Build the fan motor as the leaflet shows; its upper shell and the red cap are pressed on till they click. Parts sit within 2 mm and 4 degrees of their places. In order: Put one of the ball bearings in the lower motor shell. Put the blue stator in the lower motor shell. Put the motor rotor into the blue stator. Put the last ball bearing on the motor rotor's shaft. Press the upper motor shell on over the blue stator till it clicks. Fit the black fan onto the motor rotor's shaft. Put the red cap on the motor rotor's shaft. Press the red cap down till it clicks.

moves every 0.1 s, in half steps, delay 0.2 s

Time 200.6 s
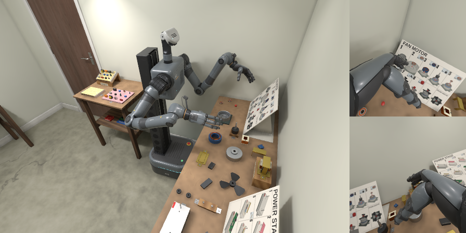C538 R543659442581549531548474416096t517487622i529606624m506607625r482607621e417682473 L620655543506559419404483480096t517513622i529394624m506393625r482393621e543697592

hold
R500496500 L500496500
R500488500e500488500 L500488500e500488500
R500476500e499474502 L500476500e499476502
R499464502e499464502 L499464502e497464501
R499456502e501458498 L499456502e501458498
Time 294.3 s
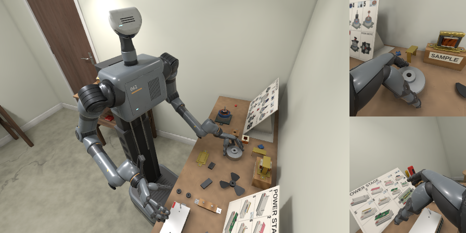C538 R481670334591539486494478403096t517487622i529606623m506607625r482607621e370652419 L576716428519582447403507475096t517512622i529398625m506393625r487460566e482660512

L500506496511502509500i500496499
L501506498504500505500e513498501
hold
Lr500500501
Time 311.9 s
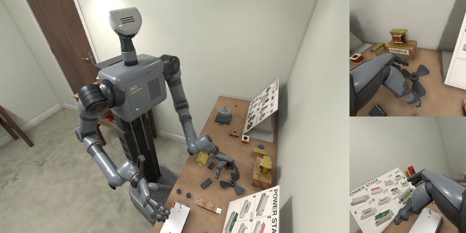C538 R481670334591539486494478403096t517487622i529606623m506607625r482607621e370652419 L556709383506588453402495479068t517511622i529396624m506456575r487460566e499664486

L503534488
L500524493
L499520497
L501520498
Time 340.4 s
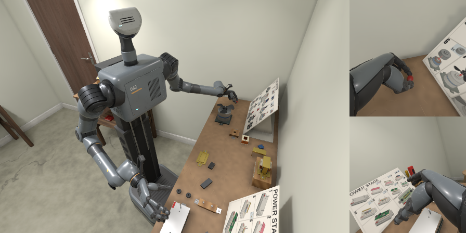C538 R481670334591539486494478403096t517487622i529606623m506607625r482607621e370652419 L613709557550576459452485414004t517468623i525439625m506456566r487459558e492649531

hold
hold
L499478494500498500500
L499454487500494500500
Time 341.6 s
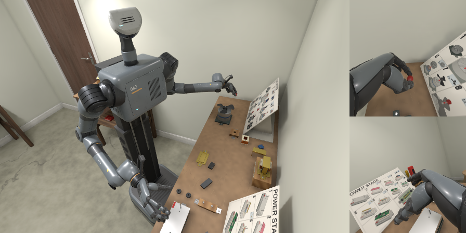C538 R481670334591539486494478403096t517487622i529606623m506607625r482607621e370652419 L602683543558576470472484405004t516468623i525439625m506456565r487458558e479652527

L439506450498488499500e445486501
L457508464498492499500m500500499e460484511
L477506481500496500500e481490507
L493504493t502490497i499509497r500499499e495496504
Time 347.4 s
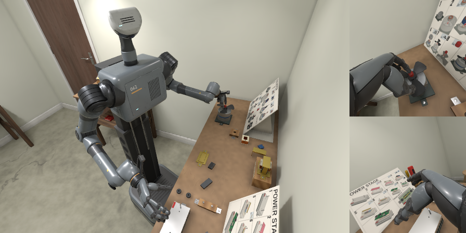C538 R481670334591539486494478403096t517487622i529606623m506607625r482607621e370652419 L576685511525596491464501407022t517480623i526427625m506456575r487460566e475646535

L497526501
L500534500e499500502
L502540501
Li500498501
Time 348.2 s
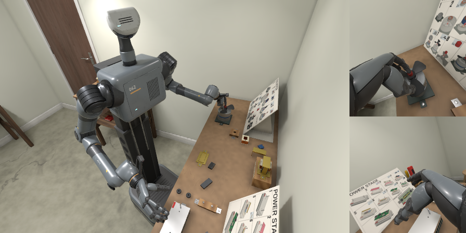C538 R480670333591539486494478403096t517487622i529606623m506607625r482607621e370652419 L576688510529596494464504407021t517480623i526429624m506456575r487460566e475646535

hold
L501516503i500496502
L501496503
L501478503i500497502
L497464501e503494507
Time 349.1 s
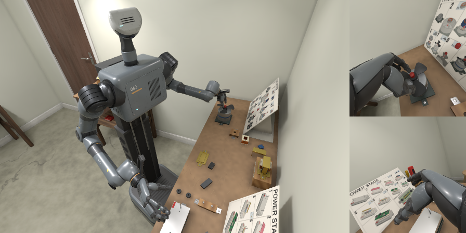C538 R480670334591539486494478403096t517487622i529606623m506607625r482607621e370652419 L575682510525596491464501407023t517480623i526426626m506456575r487460566e475645536

hold
hold
hold
L504500512502514501500t500502500i500498500
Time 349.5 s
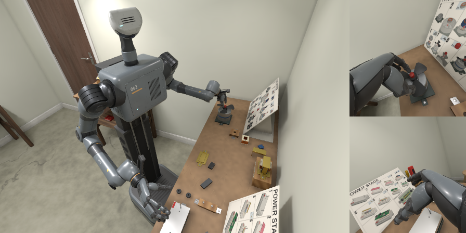C538 R481670334591539486494478403096t517487622i529606623m506607625r482607621e370652419 L575682510525596491464501407023t517480623i526426625m506456575r487460566e475645536

L510502522501528503500
L511504531501534506500i500499500
L511502531501536506500
L510502530500536504500e486454534
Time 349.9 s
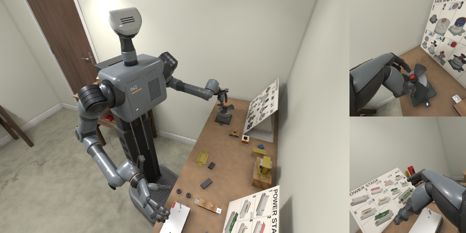C538 R481670334591539486494478403096t517487622i529606623m506607625r482607621e370652419 L576682513522597489452500412025t517482623i526425625m506456575r487460566e473642538

L508502524500530504500
L505500515501518503500
L501504506
L500520500
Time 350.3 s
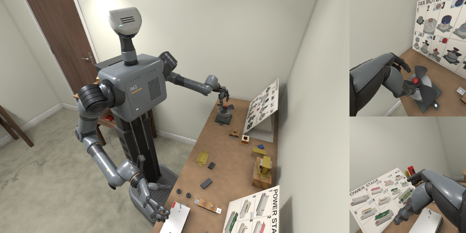C538 R481670334591539486495478403096t517487622i529606623m506607625r482607621e370652419 L578683519515598485433499426025t517482623i526425625m506456575r487460566e471633545

L501540498
L501550498
L500552500e501512491
L499544502
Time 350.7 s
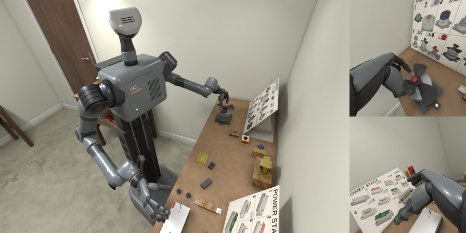C538 R481670334591539486494478403096t517487622i529606623m506607625r482607621e370652419 L579688519514598485432499427025t517482623i526425625m506456575r487460566e471634545

L500534500
L500526500
L498524499
L497532501
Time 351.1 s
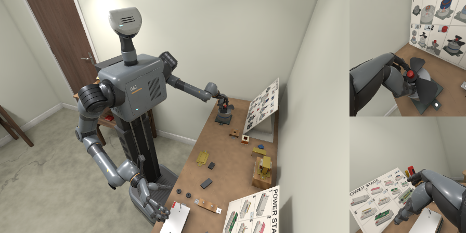C538 R481670334591539486494478403096t517487622i529606623m506607625r482607621e370652419 L579697519515598485432499427025t516482623i526425625m506456575r487460566e471636543

L499540502
L499542502
Lt500501501
Li500502500
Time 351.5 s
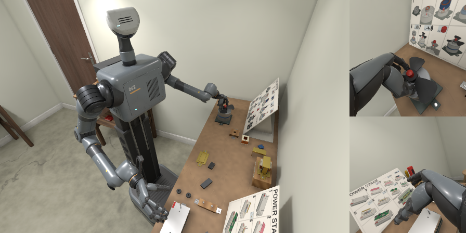C538 R479670333591539486494478403096t517487622i529606623m506607625r482607621e370651419 L578697519516597484431499427025t517482623i526424625m506456575r487460566e471637542

hold
Lt500494500i499507499m500500499r500500499
Lt501489499i499513498m500500497r500500497
Lt501486498i499516497
Lt501486498m500500497r500500497
L501538503t501491500i500508499m500500497r500500497
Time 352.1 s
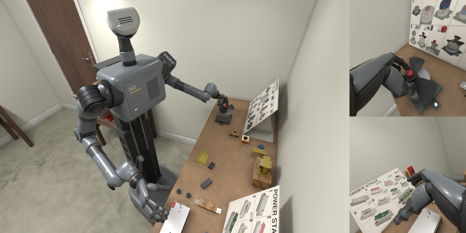C538 R480670333591539486494478403096t517487622i529606623m506607625r482607621e370652419 L578697519516597484431499427024t517481623i526425625m506456574r487460565e471637542

L502522504t501493500i500505499m500500497
L502502504t501495500i500504499m500500497r500500497e499494506
L502470504t501497500i500503500m500500497r500499498e497484512
L499438502t500498500e497480512
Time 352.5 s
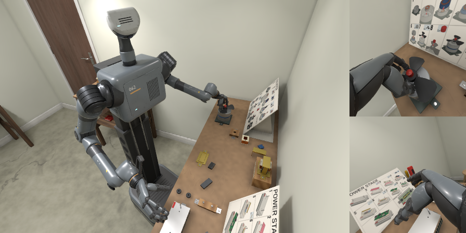C538 R480670333591539486494478403096t517487622i529606623m506607625r482607621e370652419 L578697519515598484432498427022t516480623i526427625m506456570r487460561e471637542

L495428497501496498500i500501500r500499500e498484511
L494438491501490498500t499504501i500497501m500500506r500501507e502496504
L493462484499480497500t500504501e505512492
L493488477500472496500m500499506
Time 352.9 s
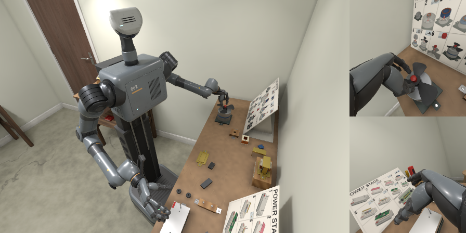C538 R481670334591539486494478403096t517487622i529606623m506607625r482607621e370652419 L578687519515598485433498426017t517477623i526430624m506456567r487459559e471634545

L493500474500468496500i500499500m500500503
L492498471499468494500m500500502
L489498472499470494500
L490500478499474497500
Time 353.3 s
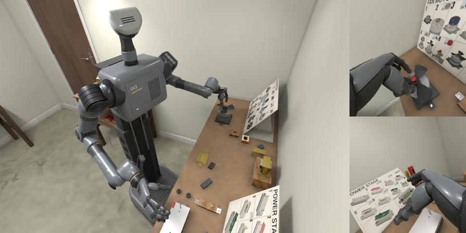C538 R481670334591539486494478403096t517487622i529606623m506607625r482607621e370652419 L577682515520597488448500415022t517480624i526427625m506456574r487460566e472639541

L496500488
L499500497500496500500
hold
hold
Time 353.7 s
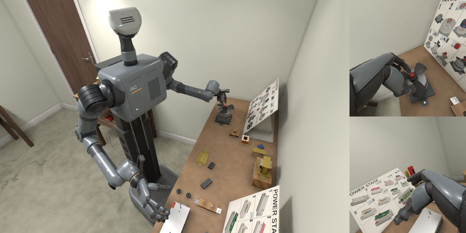C538 R481670334591539486494478403096t517487622i529606623m506607625r482607621e370652419 L575682510525596491464501407022t517481624i526427625m506456575r487460566e475645535

hold
hold
hold
hold
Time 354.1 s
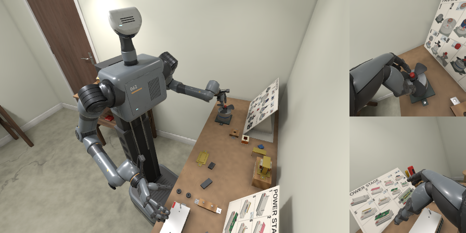C538 R481670334591539486494478403096t517487622i529606623m506607625r482607621e370652419 L575682510525596491464501407022t517481624i526427625m506456575r487460566e475645535

hold
L500502500e504496505
hold
L499502502
hold
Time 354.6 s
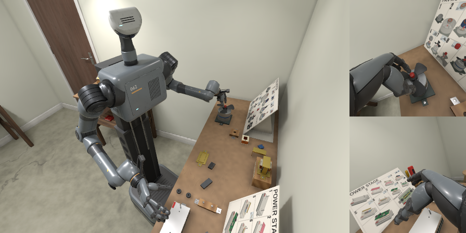C538 R481670334591539486494478403096t517487622i529606623m506607625r482607621e370652419 L575682510525596491464501407022t517481624i526427625m506456575r487460566e475645536

L500500500
hold
L501496491498500496500t500504500i501495500
L503488476496500488500t500510500i501490500
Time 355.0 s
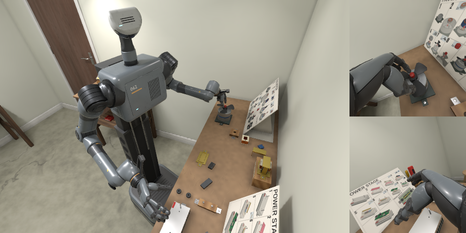C538 R481670334591539486494478403096t517487622i529606623m506607625r482607621e370652419 L575682511525596491464501407022t517481624i526427625m506456575r487460566e475645536

L503482462492500479500t500515500i501485500
L505478451488500474500
L506476445488498471500e487510487
L507476443489498469500
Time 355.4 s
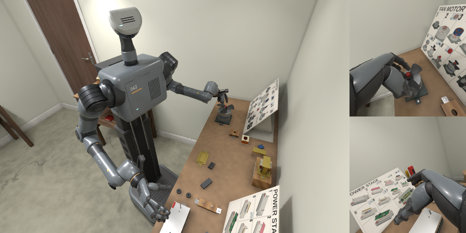C538 R481670334591539486494478403096t517487622i529606623m506607625r482607621e370652419 L576679504536593487464501407040t517492624i527415625m506456575r487460566e473646534

L506476445489500469500
L506476445488500471500
L506478449488500474500
L505482458490500478500e497506489
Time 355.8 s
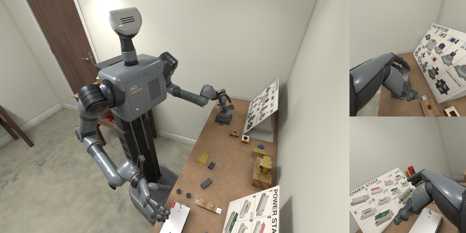C538 R481670334591539486494478403096t517487622i529606623m506607625r482607621e370652419 L578673492555581480465501406046t517496624i527411625m506456575r487460566e471648531

L504488472493500484500e500502496
hold
hold
hold
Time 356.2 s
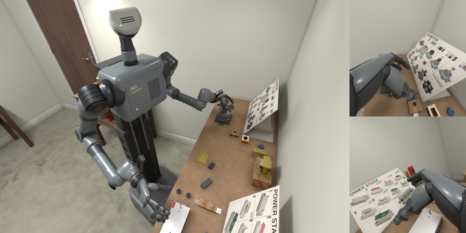C538 R481670334591539486494478403096t517487622i529606623m506607625r482607621e370651419 L579670484566571475465500406046t517496624i527411625m506456575r487460566e470650528

hold
hold
hold
hold
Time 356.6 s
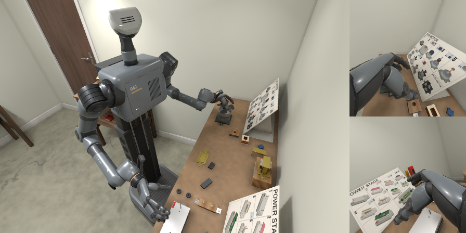C538 R481670334591539486494478403096t517487622i529606623m506607625r482607621e370651419 L579670484566571475465500406046t517496624i527411625m506456575r487460566e470650528

hold
hold
hold
hold
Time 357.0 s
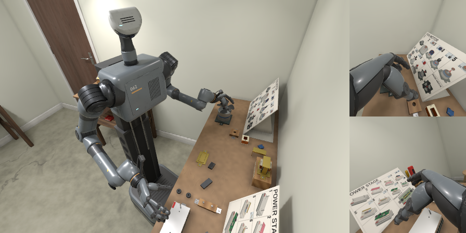C538 R481670334591539486494478403096t517487622i529606623m506607625r482607621e370651419 L579670484566571475465500406046t517496624i527411625m506456575r487460566e470650528

done
